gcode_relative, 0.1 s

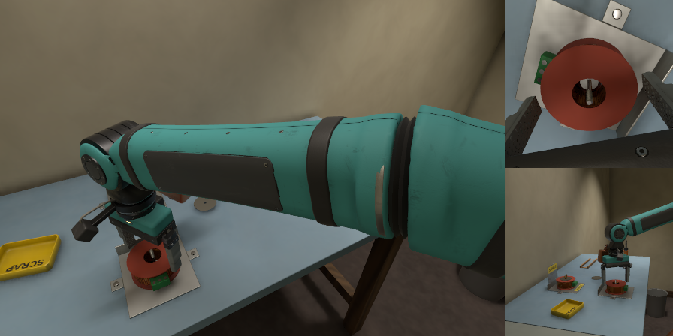R 543 274 54, 0 0 -100, 83 56 0, 105. Camera 146 277 506, 71 -40 -58, -49 -87 0

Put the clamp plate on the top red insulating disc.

G91 G1 X5.0 Y-5.6 Z11.8 A0.0 B0.0 C0.5 S105.1
